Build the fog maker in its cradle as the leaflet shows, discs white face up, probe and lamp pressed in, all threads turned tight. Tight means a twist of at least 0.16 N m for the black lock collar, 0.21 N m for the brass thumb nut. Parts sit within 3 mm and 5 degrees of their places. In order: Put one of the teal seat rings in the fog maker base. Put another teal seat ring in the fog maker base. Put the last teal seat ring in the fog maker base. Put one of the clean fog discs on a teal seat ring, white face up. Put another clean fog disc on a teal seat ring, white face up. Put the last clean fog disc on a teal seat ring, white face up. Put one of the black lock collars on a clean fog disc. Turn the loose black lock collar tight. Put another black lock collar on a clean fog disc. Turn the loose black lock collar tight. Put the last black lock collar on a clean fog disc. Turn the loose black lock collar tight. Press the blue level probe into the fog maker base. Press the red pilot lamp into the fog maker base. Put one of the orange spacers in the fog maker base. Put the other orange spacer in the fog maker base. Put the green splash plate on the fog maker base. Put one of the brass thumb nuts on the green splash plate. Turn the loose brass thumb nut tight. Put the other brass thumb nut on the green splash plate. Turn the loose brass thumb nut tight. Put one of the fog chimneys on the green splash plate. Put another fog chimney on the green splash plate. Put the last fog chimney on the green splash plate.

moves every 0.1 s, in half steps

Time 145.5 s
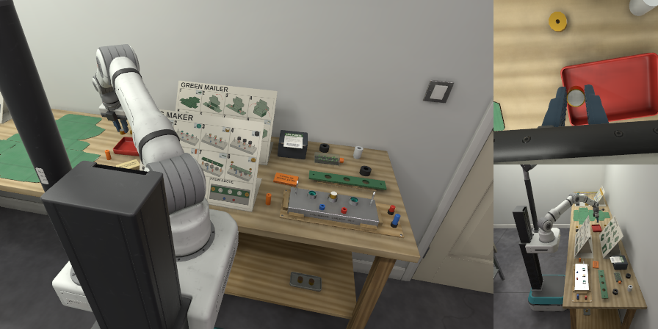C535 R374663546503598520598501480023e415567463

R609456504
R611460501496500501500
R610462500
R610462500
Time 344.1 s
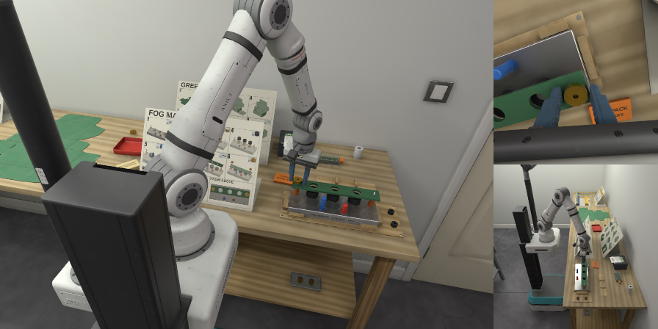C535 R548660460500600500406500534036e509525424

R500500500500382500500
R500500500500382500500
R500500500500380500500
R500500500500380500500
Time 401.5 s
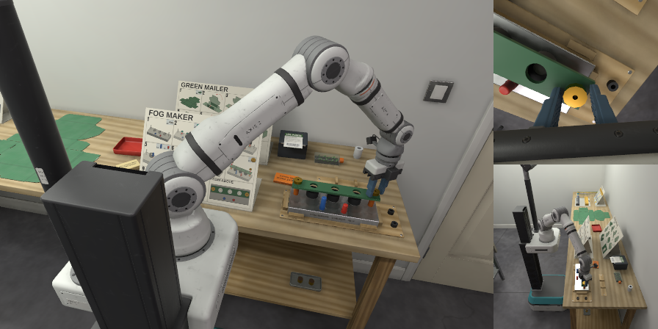C535 R609661447500600500591500542036e540548417

R500500500500462500500
hold
hold
R500500500500500500500
R500500500500500500464
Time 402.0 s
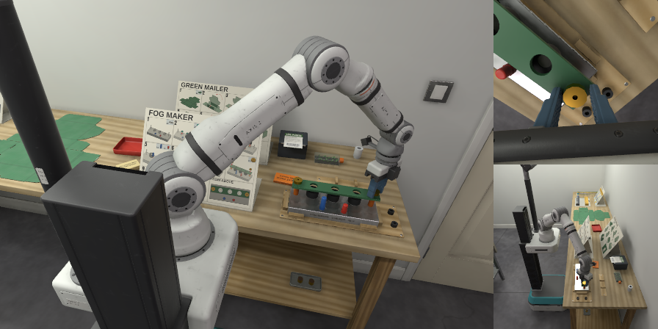C535 R609661447500600500582500557036e540549417

hold
hold
hold
hold
hold
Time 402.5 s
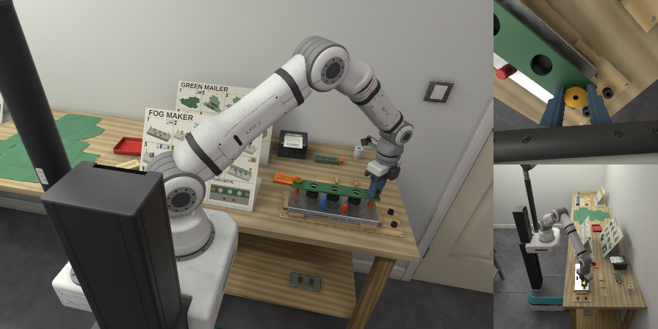C535 R609661447500600500583500556027e540548417

R502500499500522500500
R502500499500564500500
R502500499500596500500
R502500499500610500500
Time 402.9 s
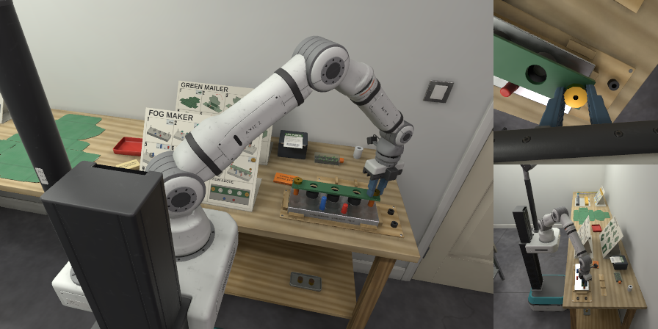C535 R609661447500600500597500524027e540549417

R502500499500612500500
R502500499500612500500
R502500499499612498500
R502500499500612500500
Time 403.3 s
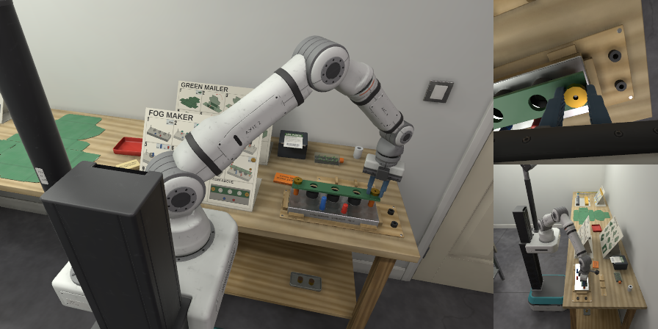C535 R609661447500600501586500450027e540548417

R502500499500612500500
R502500499500610500500
R502500499500610500500
R502500499500610500500
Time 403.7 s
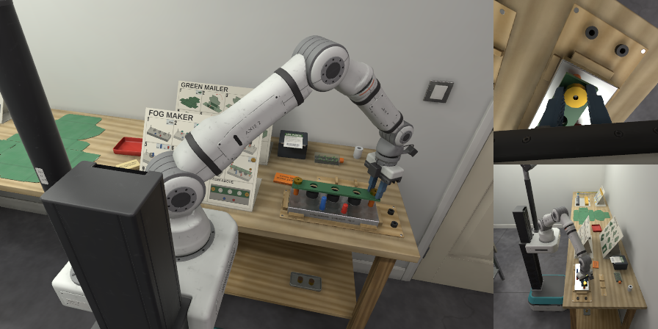C535 R609661447500600501528501404027e540548417

R502500499500612500500
R502500499500612500500
R502500499500612500500
R502500499500610500500
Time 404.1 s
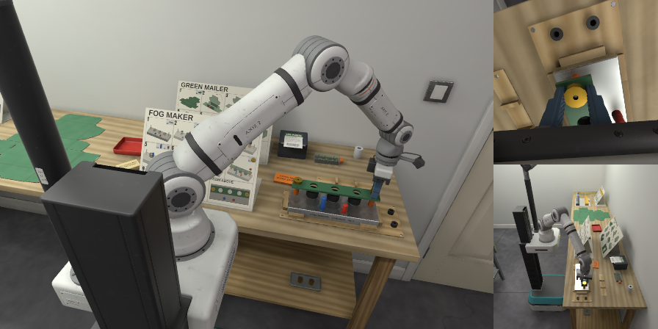C535 R609661447500600501453501412027e540548417

R502500499500610500500
R502500499500610500500
R502500499500612500500
R502500499500612500500
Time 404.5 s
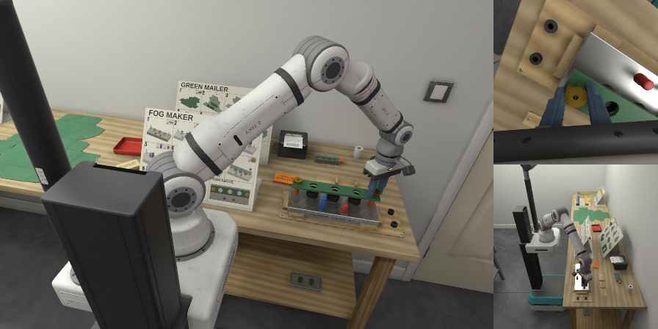C535 R609661447500600501405501469027e540548417

R502500499500600500500
R502500499500584500500
R502500499500558500500
R502500499500530500500
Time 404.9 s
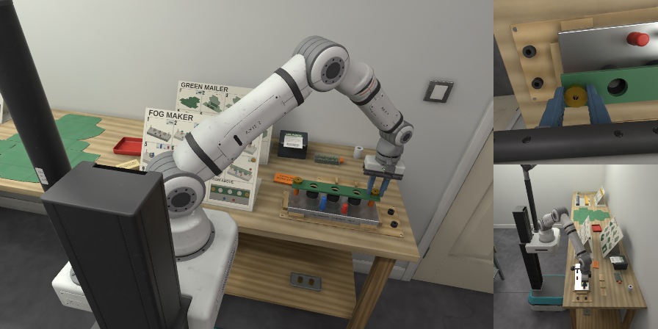C535 R609661447500600501403500525027e540548417

hold
hold
R502500499500514500500
R502500499500524500500
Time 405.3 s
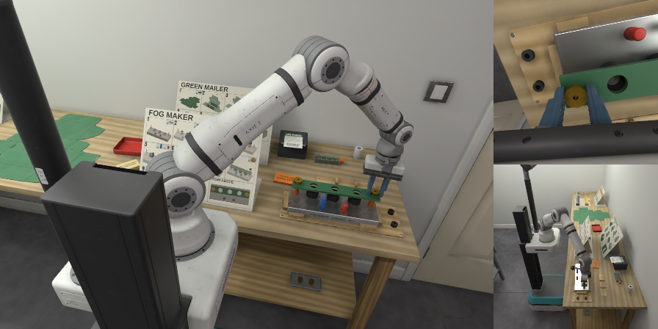C535 R609661447500600501405500530027e540548417

R502500499500522500500
hold
hold
hold
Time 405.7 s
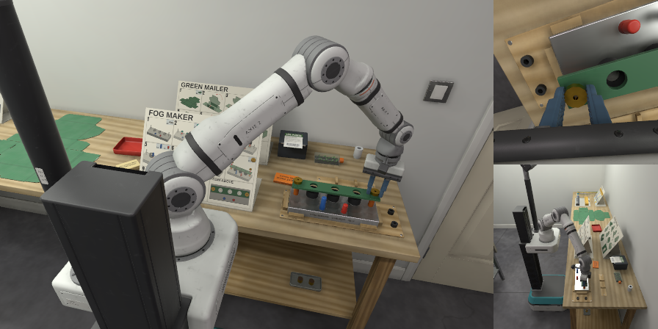C535 R609661447500600501409500541027e540548417

R502500499500522500500
R502500499500540500500
R502500499500536500500
hold
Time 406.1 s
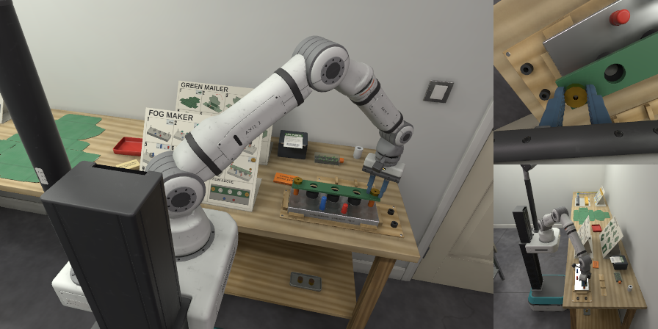C535 R609661447500600500418500557027e540549417

hold
hold
R502500499500522500500
R502500499500540500500
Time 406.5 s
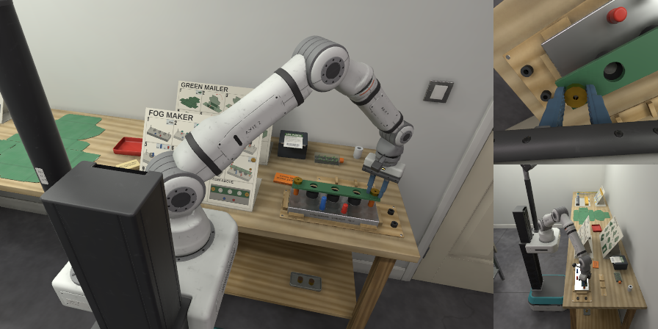C535 R609661447500600500422500562027e540548417

R502500499500534500500
R502500499500516500500
hold
hold
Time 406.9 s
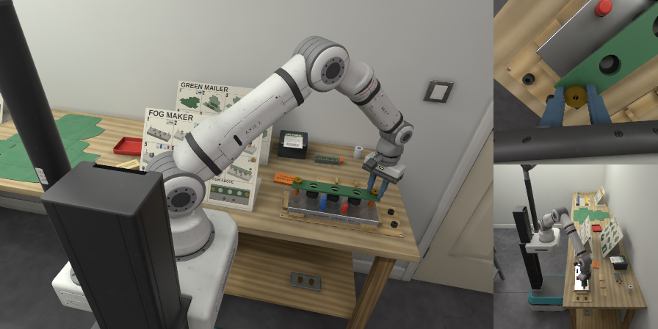C535 R609661447500600500432500573027e540549417

R502500499500500500510
R502500499500500500509
hold
hold
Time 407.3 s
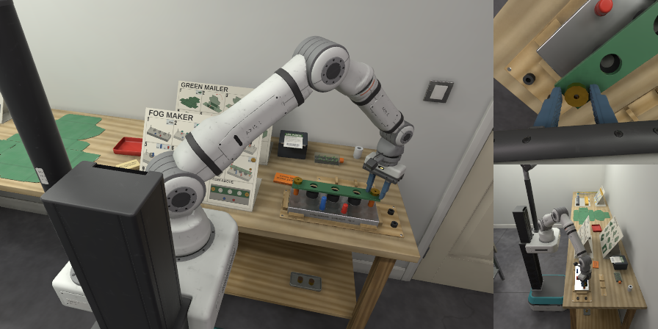C535 R609661447500600501432500573036e540549417

hold
hold
R498500501500478500500
R498500501500440500500
R500500500500408500500
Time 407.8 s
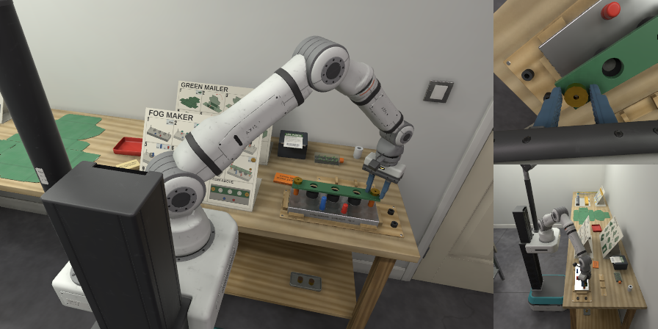C535 R609661447500600500420500560036e540548417

R500500500500398500500
R499502498500396500500
R499502498500396500500
R499502498500396500500
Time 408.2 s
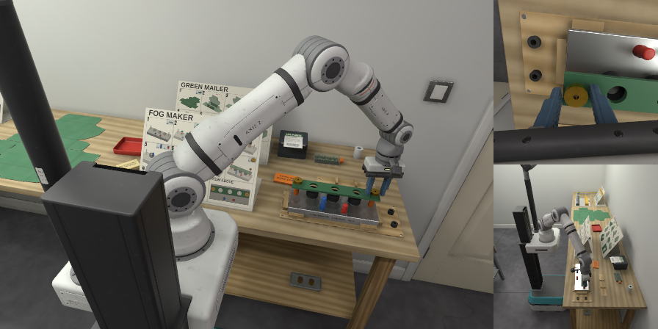C535 R609661448501600501400501502036e540548417

R501502498500396500500
R501502498500410500500
R501502498500434500500
R500502500498462501464
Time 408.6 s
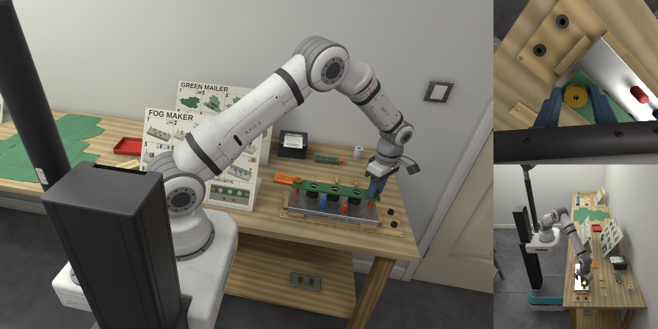C535 R609661448500600501420501441036e540548417

hold
R502502499500496500500
hold
hold
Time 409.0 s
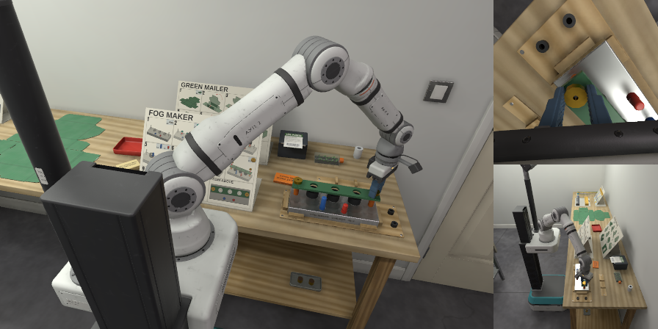C535 R609661447500600500427501431027e540549417

hold
R500502500500514500500
R500502500500536500500
R500502500500542500500
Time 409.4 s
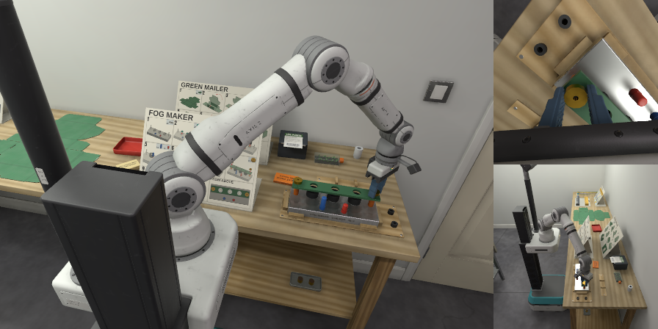C535 R609661447500600501419501441028e540548417

R500502500500530500500
hold
hold
hold
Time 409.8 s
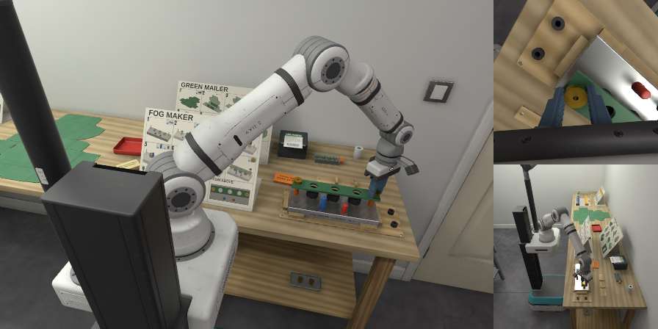C535 R609661447500600501415501447028e540548417

R500502500500502500510
hold
hold
hold
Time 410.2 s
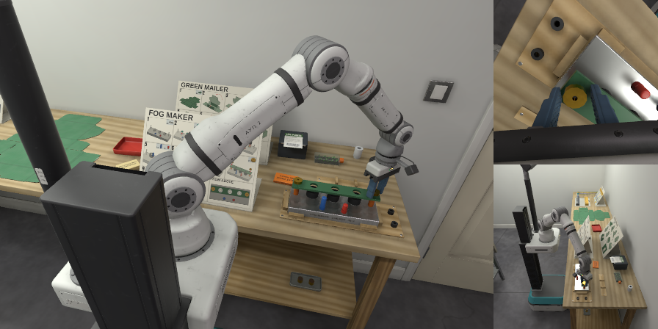C535 R609661447500600501415501448038e540548417

hold
hold
R501496502
R502484501
R502470506500498500500
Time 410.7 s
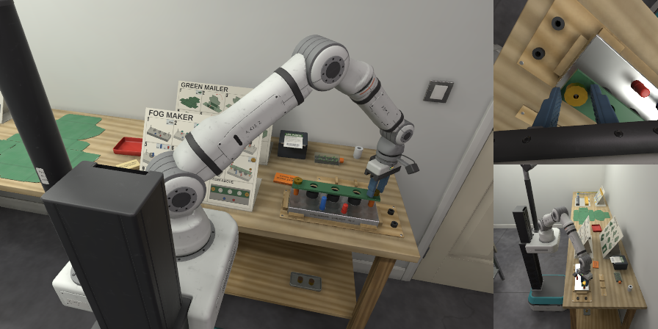C535 R609660448500600500415501448038e539548417

R504460520501492498500
R506460544505480494515
R512472578508462491500
R518488605511446487500
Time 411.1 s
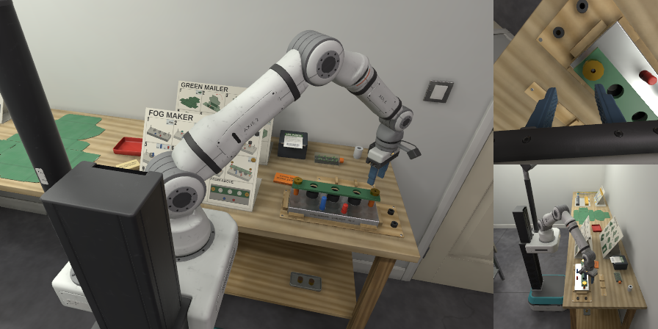C535 R610653456503600504423505437048e537546419

R523504622513432480500
R524512628513422473500
R525518630511414468500
R527522630508408462500
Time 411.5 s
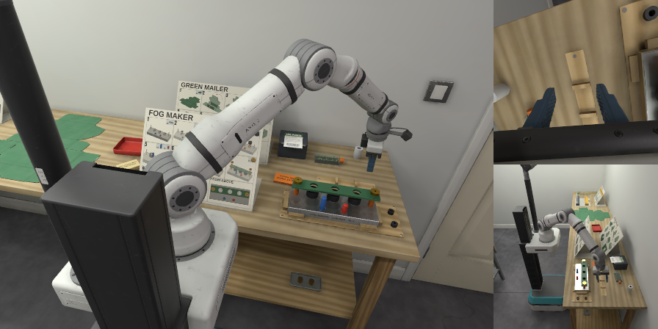C535 R615655481515598516466520408053e537553429

R529524631506406457500
R527524630503410453500
R527522630501416452500
R526520628497424453500
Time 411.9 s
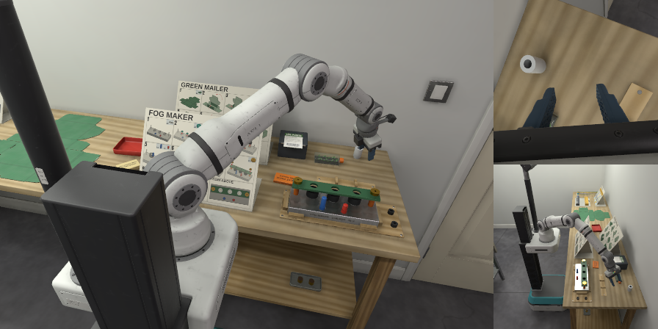C535 R621660510531589533540520410053e537564439

R525518622496434457500
R521516610496446464500
R518516591497460470500
R516516568498474478500
